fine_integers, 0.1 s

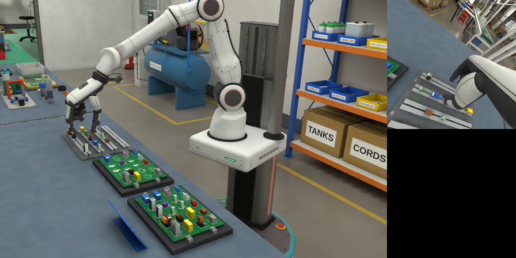R 540 -334 75, 0 1 -100, 93 -38 0, 31, tips 22 30 177, 22 102 178, 9 62 106, -14 57 94, -30 56 84. Base. Camera 1356 882 605, -72 -60 -35, -64 76 3
54013,-33364,7503,-26007,-17480,-137,3052,2159,3025,17668,2164,10245,17815,884,6171,10552,-1402,5691,9391,-3029,5551,8432,0,0,0

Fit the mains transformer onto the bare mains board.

53170,-38506,7437,-26002,-17631,-84,3037,2170,3036,17669,2133,10256,17782,870,6115,10516,-1407,5689,9359,-2997,5547,8445,-3,-1,-1
